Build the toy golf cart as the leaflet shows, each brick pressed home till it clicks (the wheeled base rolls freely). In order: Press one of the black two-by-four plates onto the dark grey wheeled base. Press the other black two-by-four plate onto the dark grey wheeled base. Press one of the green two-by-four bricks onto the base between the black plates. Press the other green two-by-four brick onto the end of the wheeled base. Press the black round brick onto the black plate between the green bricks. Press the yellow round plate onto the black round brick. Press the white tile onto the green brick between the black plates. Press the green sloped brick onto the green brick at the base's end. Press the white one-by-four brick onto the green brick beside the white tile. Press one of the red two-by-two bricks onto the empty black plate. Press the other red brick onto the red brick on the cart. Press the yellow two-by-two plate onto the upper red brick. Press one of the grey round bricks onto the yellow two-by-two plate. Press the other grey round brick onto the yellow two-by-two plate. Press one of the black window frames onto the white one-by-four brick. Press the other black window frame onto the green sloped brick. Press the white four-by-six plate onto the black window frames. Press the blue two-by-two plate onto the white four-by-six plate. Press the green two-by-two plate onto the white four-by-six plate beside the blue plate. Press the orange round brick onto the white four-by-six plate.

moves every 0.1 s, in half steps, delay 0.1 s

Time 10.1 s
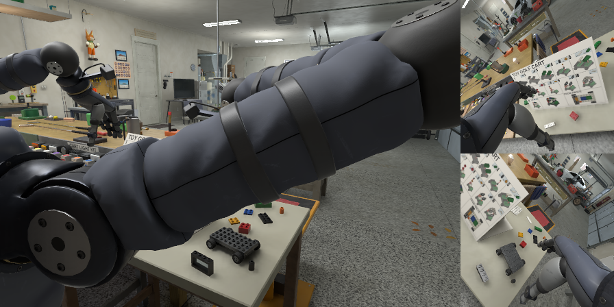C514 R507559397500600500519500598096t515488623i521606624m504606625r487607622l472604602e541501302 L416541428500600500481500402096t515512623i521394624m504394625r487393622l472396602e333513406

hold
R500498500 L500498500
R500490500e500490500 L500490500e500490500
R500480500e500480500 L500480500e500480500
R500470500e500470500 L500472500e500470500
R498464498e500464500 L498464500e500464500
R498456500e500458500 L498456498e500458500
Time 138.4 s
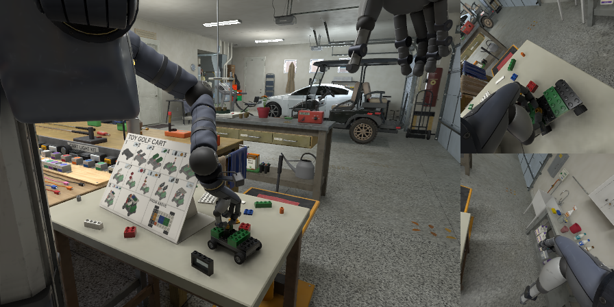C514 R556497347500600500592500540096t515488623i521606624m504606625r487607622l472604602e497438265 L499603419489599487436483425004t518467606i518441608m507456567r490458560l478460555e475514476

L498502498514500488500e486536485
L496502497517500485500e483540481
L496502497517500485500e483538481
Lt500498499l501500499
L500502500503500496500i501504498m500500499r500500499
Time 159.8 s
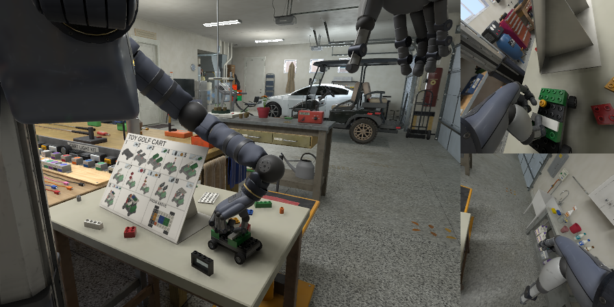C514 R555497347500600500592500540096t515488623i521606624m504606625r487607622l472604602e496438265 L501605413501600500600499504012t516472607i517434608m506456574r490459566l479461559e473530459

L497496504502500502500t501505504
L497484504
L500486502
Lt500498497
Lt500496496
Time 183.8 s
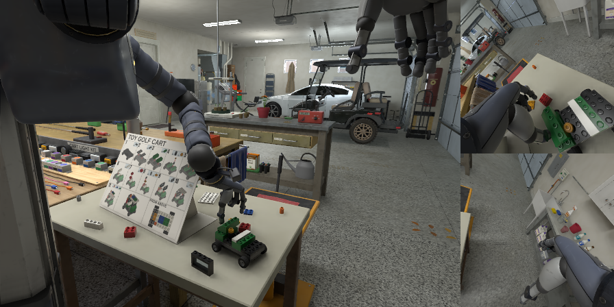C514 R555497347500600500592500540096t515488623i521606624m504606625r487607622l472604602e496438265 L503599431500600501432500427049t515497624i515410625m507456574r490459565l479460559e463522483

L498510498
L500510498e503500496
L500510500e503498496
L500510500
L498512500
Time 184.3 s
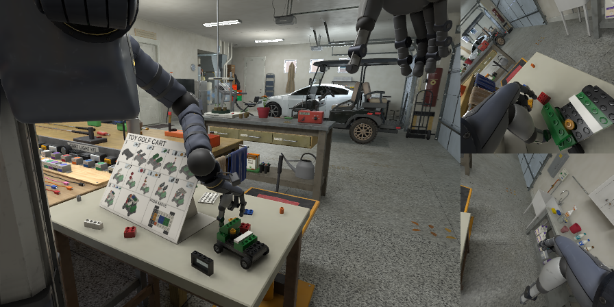C514 R555497347500600500592500540096t515488623i521606624m504606625r487607622l472604602e496438265 L503602431500600501432500427049t515497624i515410625m507456574r490459565l479460559e463522482

L498512500
L498510500
L500508500
L500504500
L498498500
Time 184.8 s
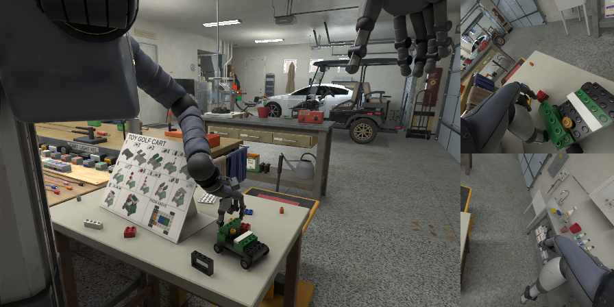C514 R555497347500600500592500540096t515488623i521606624m504606625r487607622l472604602e497438265 L503605430500600501432500427049t515497624i515410625m507456574r490459565l479460559e462524481

L498492500
L500488500
L500488500
L500488500
L500488500
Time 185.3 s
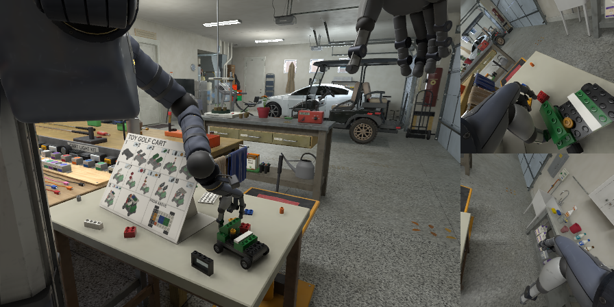C514 R555497347500600500592500540096t515488623i521606624m504606625r487607622l472604602e497438265 L503603430500600501432500427049t515497624i515410625m507456574r490459565l479460559e462523482

L500490500
L500494500
hold
hold
L504480503e507486507
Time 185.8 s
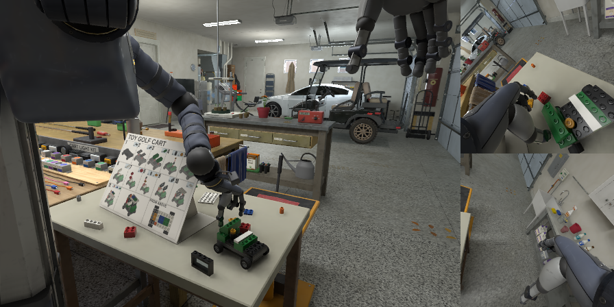C514 R555497347500600500592500540096t515488623i521606624m504606625r487607622l472604602e497438265 L503601430500600501432500427049t515497624i515410625m507456574r490459565l479460559e462523482

L506464503e508480512
L502472502e505486509
hold
hold
hold
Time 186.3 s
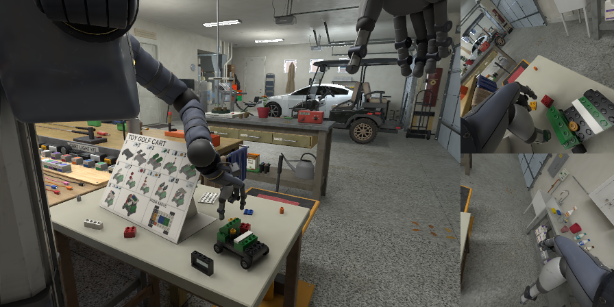C514 R555497347500600500592500540096t515488623i521606624m504606625r487607622l472604602e497438265 L504596431500600501432500427049t515497624i515410625m507456574r490459565l479460559e463520484

L500500500
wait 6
L500502500
L500504500
L500508500
L500510500
L498510500
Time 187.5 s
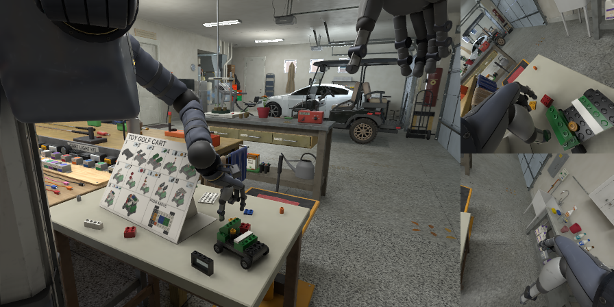C514 R555497347500600500592500540096t515488623i521606624m504606625r487607622l472604602e497438265 L504597431500600501432500427049t515497624i515410625m507456574r490459565l479460559e463520484

L498510500
L500510500
L500512500
L498512500
L498510498
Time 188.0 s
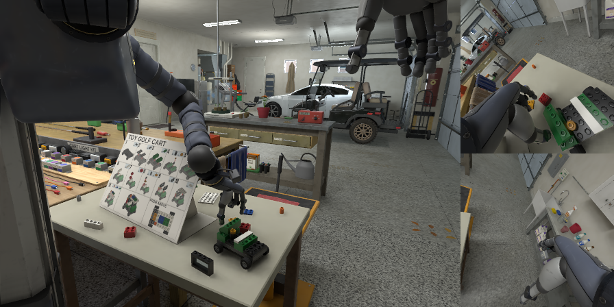C514 R555497347500600500592500540096t515488623i521606624m504606625r487607622l472604602e497438265 L503600431500600501432500427049t515497624i515410625m507456574r490459565l479460559e463522483

L498510498
L498510500
L500510500
L500510500
L498510500
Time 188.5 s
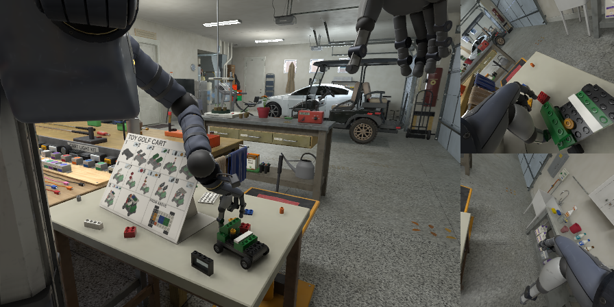C514 R555497347500600500592500540096t515488623i521606624m504606625r487607622l472604602e497438265 L503603430500600501432500427049t515497624i515410625m507456574r490459565l479460559e462523482

L498512500
L498512500
L498510500
L500510500e505500497
L500510500
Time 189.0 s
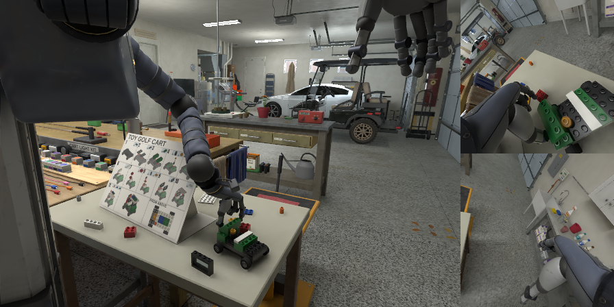C514 R555497347500600500592500540096t515488623i521606624m504606625r487607622l472604602e497438265 L503606430500600501432500427049t515497624i515410625m507456574r490459565l479460559e462525481

L500508500
hold
L500498500
L500492500
L500488500
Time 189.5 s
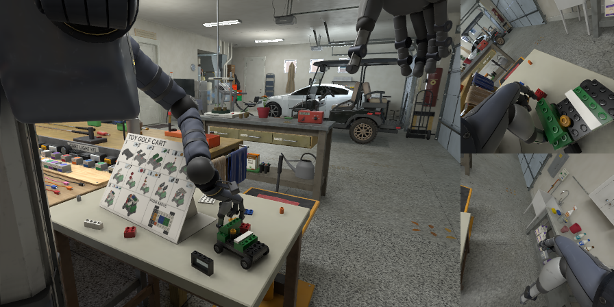C514 R555497347500600500592500540096t515488623i521606624m504606625r487607622l472604602e496438265 L503607430500600501432500427049t515497624i515410625m507456574r490459565l479460559e462525480

L500488500
L500490502
L498490502
L498488500
L500488500
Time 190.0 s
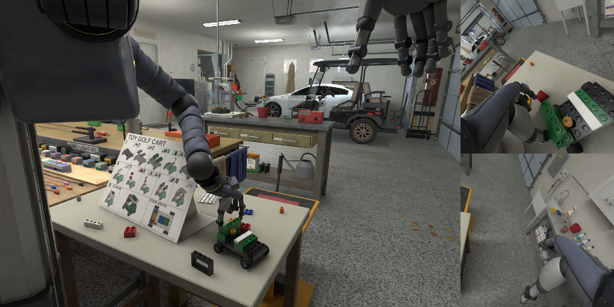C514 R555497347500600500592500540096t515488623i521606624m504606625r487607622l472604602e496438265 L503604430500600501432500427049t515497624i515410625m507456574r490459565l479460559e462524481

hold
hold
hold
L504472501
L506450503e509474516
L504464503
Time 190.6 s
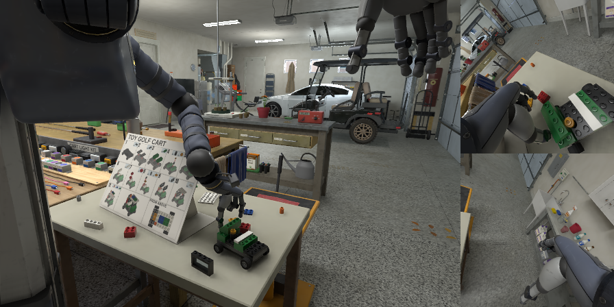C514 R555497347500600500592500540096t515488623i521606624m504606625r487607622l472604602e496438265 L503602430500600501432500427049t515497624i515410625m507456574r490459565l479460559e462522483

L500490502
hold
L500500500
hold
L500500500
Lt500502500i500498500
L500498500
L500494500
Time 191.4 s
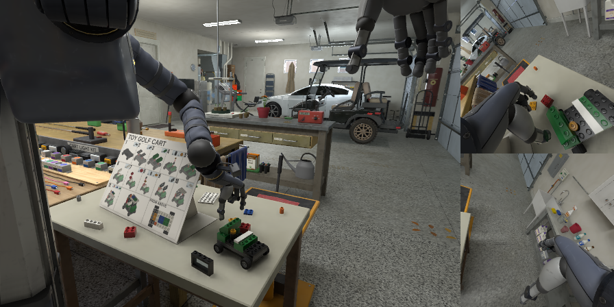C514 R555497347500600500592500540096t515488623i521606624m504606625r487607622l472604602e496438265 L504596431500600501432500427051t515498624i515409625m507456574r490459565l479460559e463520484

L499494496500498500500
L498498487500496500500
L494500475500492500500
L494500464500488500500
L494500464500488500500
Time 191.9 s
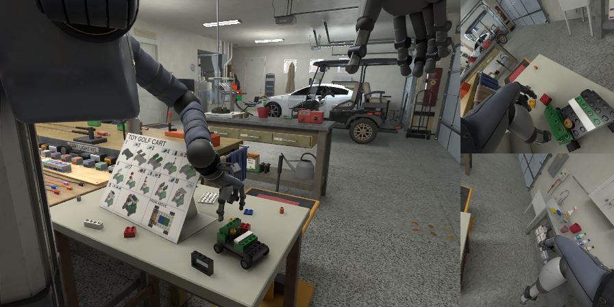C514 R555497347500600500592500540096t515488623i521606624m504606625r487607622l472604602e496438265 L503595427500600501435500424052t515499624i515408625m507456574r490459565l479460559e464522482

L495500469500490500500
L497500481
L497502491500498500500
L498510498e503502494
L500520500e501504494
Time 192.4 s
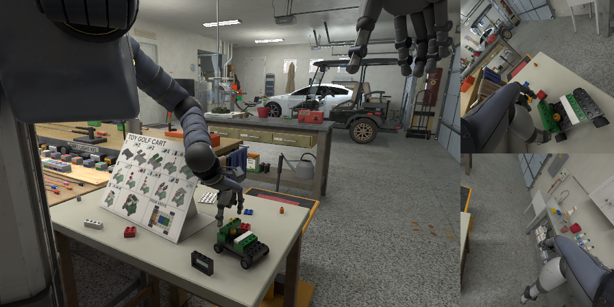C514 R555497347500600500592500540096t515488623i521606624m504606625r487607622l472604602e496438265 L502596421500600501440500420052t515499624i515408625m507456574r490459565l479460559e466526475

L502522500e499504496
L500518500
R500500500 L498510500
L498506502
L500504502
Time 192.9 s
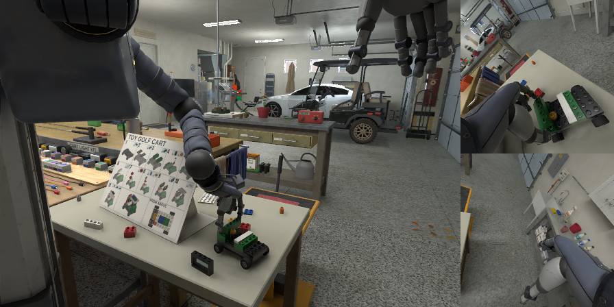C514 R556497347500600500592500540096t515488623i521606624m504606625r487607622l472604602e497438265 L502600421500600501440500420052t515499624i515408625m507456574r490459565l479460559e466527474

hold
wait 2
Lt500494500i500505500
hold
Lt500494500i500505500
Lt500495500i500505500
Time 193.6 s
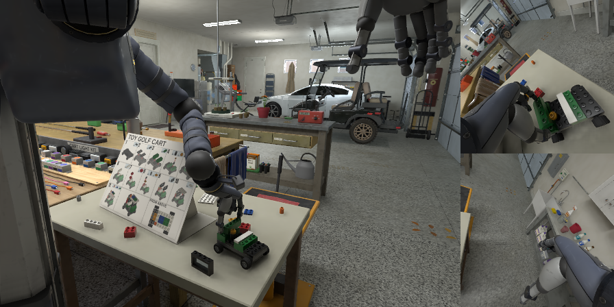C514 R556497347500600500592500540096t515488623i521606624m504606625r487607622l472604602e497438265 L502600421500600501440500420046t515494624i515412625m507456574r490459565l479460559e466527474

Lt500495500i500505500
Lt500495500i500505500
Lt501490500i501510500m500500499
Lt502480498i502521498m500500497r500500497l500500498
Lt503470495i503529495
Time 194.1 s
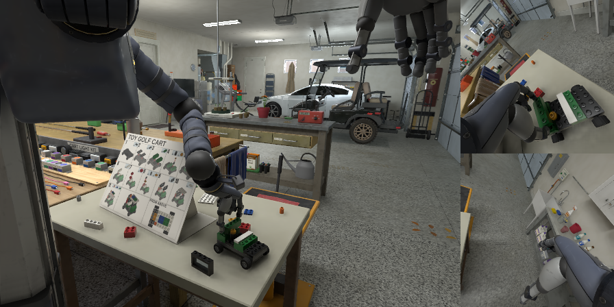C514 R556497347500600500592500540096t515488623i521606624m504606625r487607622l472604602e497438265 L502600421500600501440500420040t515491624i515415625m507456574r490459565l479460559e466527474

Lt502471495m500500497r500500497l501500497
Lt502470494i503530494m500500497r500500497
Li502530494m500500497l501499498
Lm500500497r500500497l500500498
hold
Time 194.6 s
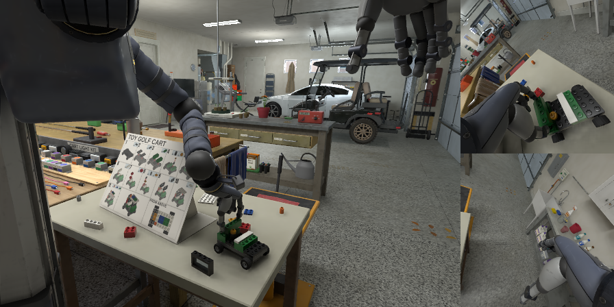C514 R556497347500600500592500540096t515488623i521606624m504606625r487607622l472604602e497438265 L502600421500600501440500420038t515489624i516417626m507456569r490459561l479460555e466527474

Lm500500497r500499497l500500498
L500498500
L500494500m500500497r500499498l500499498
L496492497500502500500
L493496493500510500500
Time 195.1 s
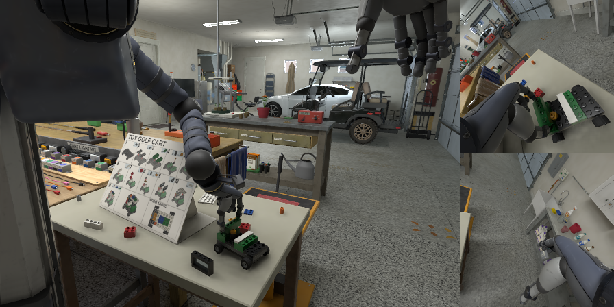C514 R556497347500600500592500540096t515488623i521606624m504606625r487607622l472604602e497438265 L502600421500600501440500420038t515489624i515417625m507456565r490458557l478460552e466527474

L492500490500514500500m500499499r500499499l500499499
L492500490500512500500
L493500495500508500500
hold
L500500500
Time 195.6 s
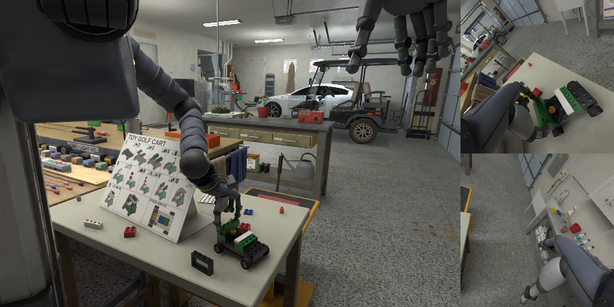C514 R555497347500600500592500540096t515488623i521606624m504606625r487607622l472604602e497438265 L500599419500600501433500426038t515489624i515417625m507455563r490458556l478458551e466526474

hold
hold
L502500500498502500500
hold
hold
L500502500
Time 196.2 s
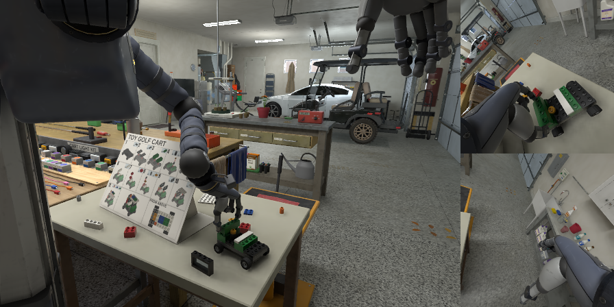C514 R556497347500600500592500540096t515488623i521606624m504606625r487607622l472604602e497438265 L500600419500600500432500427038t515489624i515417625m507455563r490458556l478458551e465526475

L502504498
L502506498
L502506500
hold
L500504502
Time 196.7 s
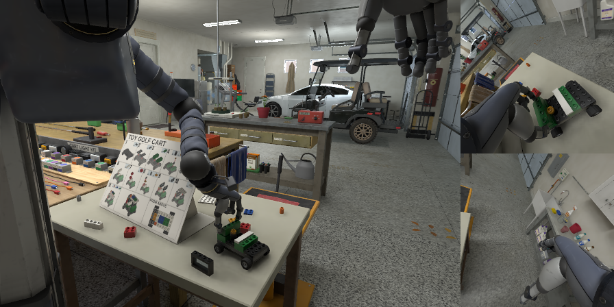C514 R556497347500600500592500540096t515488623i521606624m504606625r487607622l472604602e497438265 L501601419500600500432500427038t515489624i515417625m507455563r490458556l478458551e465527474

hold
L500504502
Lt501470494
hold
hold
L500506500
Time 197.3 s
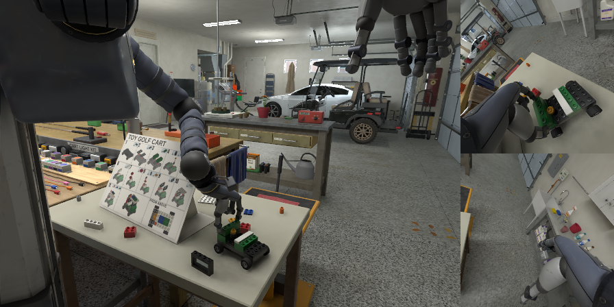C514 R555497347500600500592500540096t515488623i521606624m504606625r487607622l472604602e497438265 L501601419500600500432500427038t515489624i515417625m507455563r490458556l478458551e465527475

L500510500
L500514502
L498518502e503502496
L495520503
L495524503
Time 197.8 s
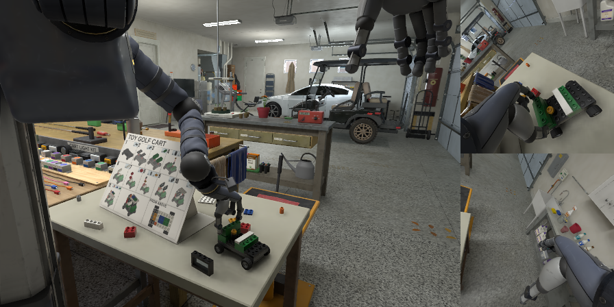C514 R555497347500600500592500540096t515488623i521606624m504606625r487607622l472604602e497438265 L501601419501600500432500427038t514489624i514417625m507455563r490458556l478458551e466527474

L495526503
L495528503
L500500502
L500494502
hold
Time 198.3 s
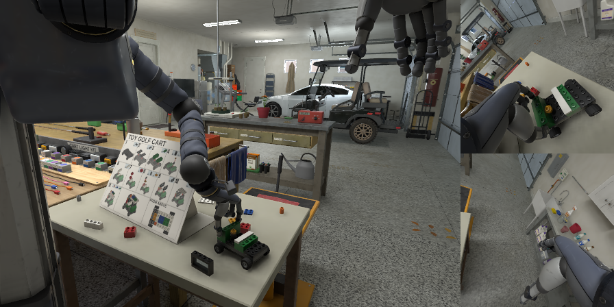C514 R555497346500600500592500540096t515488623i521606624m504606625r487607622l472604602e497438265 L501603419501600500432500427038t514489624i514417625m507455563r490458556l478458551e466527474

hold
L498498500500500498500t503470495
hold
L498498502500500500500
L500496502
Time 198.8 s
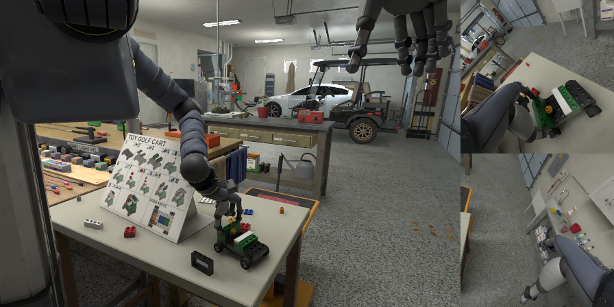C514 R555497347500600500592500540096t515488623i521606624m504606625r487607622l472604602e496438265 L501602419501600500432500427039t514489624i515417625m507455563r490458556l478458551e465527474

L500494500
L500496500
hold
hold
hold
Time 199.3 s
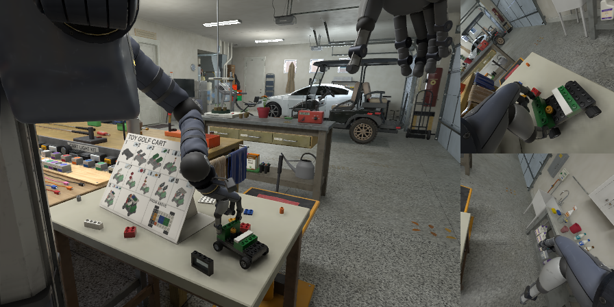C514 R556497347500600500592500540096t515488623i521606624m504606625r487607622l472604602e496438265 L501602419500600500432500427039t514490624i515417625m507455563r490458556l478458551e465527474

hold
Lt502481498i502518498
Lt500497500i500503500
Lt500501500i500499500
Lt500502500i500498500
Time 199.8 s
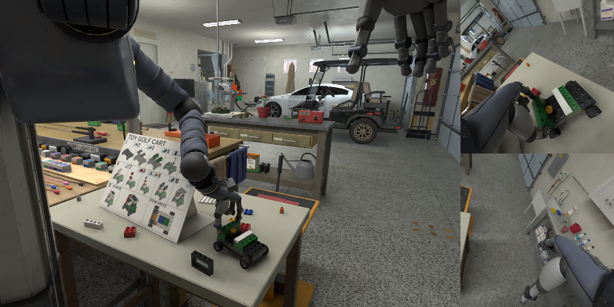C514 R556497347500600500592500540096t515488623i521606624m504606625r487607622l472604602e496438265 L501602419500600500432500427040t514491624i515417625m507455563r490458556l478458551e465527474

Lt500503500i500497500
Lt500506500i500494500m500500502r500501501l500501501
Lt501508500i500492500m500501505r500503503l500500503
Lt500505500i500495500m500502507r500502506l501502505
Lm500501507l501501503
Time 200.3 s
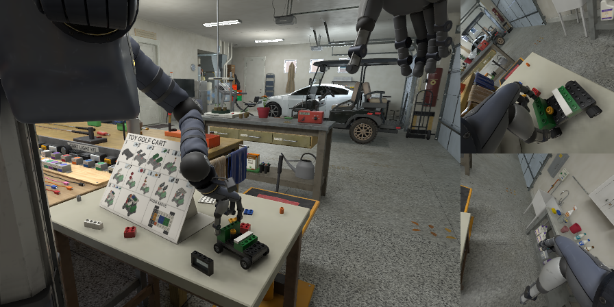C514 R556497347500600500592500540096t515488623i521606624m504606625r487607622l472604602e496438265 L501601419500600500432500427050t514498624i515409625m507455565r490459557l478459552e465527474

Lm500500505r500500503l501502503
Lt500499500m500500504r500500502l501501503
Lt501499500r500500502
Lr500500502l500500502
Lr500500502
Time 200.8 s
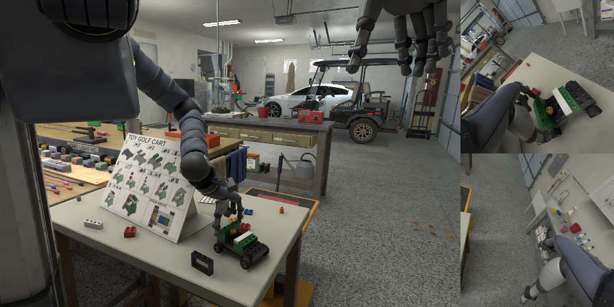C514 R556497347500600500592500540096t515488623i521606624m504606625r487607622l472604602e496438265 L501601419500600500432500427052t515499624i515407625m507457574r490460564l479461558e465527474

L500498500r500500502l500500501
L500490500499502504500
L502480502497506508500
L505472505493514515500
L507464505491524527500e515454531
L511460506489536539500e522440534
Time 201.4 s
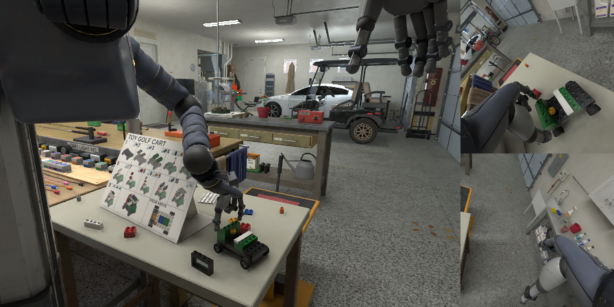C514 R555497347500600500592500540096t515488623i521606624m504606625r487607622l472604602e496438265 L501598419494600498428494431052t515499624i515407625m507457574r490460566l479461559e466524477

L514458502488546547500e525436529
L516460501492552547500e528442515
L515462497496556544500e535448498
L512464492501562539500e542454481
L508464489505566531500
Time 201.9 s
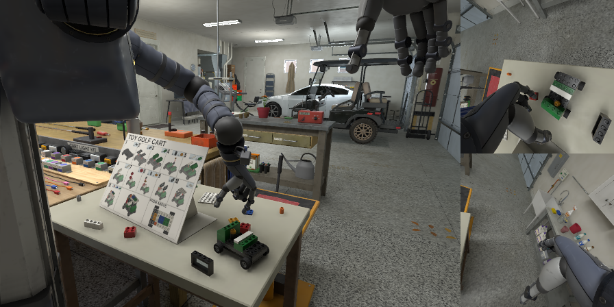C514 R556497347500600500592500540096t515488623i521606624m504606625r487607622l472604602e496438265 L503587420454589502416458467052t515499624i515407625m507457574r490460566l479461559e474508482

L500466486504568521500
L489470484503566507500
L473474483494560487500
L456482484485550471500
L437492491474538461500
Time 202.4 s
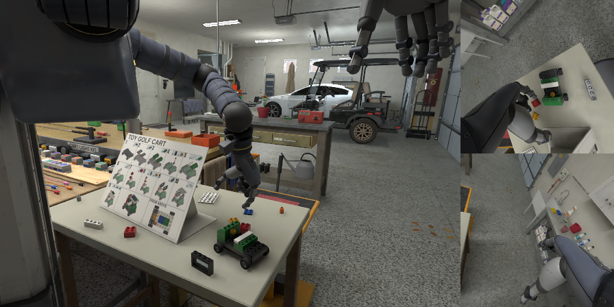C514 R556497346500600500592500540096t515488623i521606624m504606625r487607622l472604602e496438265 L502578417456583534416448518052t515499624i515407625m507457574r490460566l479461559e480500480

L421502496463526457500e412520582
L406512502455518458500e366544592
L397518506454512461500e318562588
L394524514459506466500
L393528518465504469500
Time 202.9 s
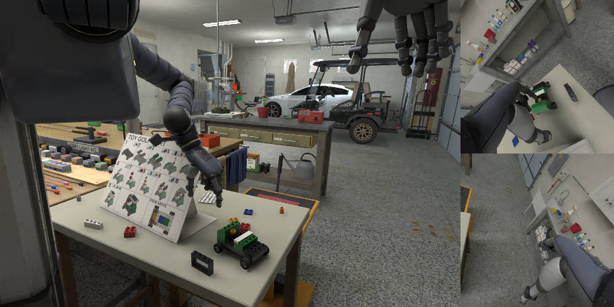C514 R556497347500600500592500540096t515488623i521606624m504606625r487607622l472604602e496438265 L482579415498600508413494549052t515499624i515407625m507457574r490460566l479461559e450508501

L395528518472502477500
L401530521478500484500
L406532524482498487500e381476506
L397534529486498489500e403472497
L389534533489496492500e421470496
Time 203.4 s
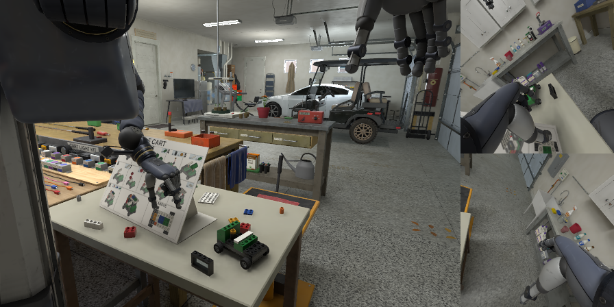C514 R555497347500600500592500540096t515488623i521606624m504606625r487607622l472604602e497438265 L455586419518597483415524547052t515499624i515407625m507457574r490460566l479461559e406508508

L382534536495494495500e442474496
L382534536498492500500e460482495
L384534538503490507500
L387534543508490512500
L390534546513488517500
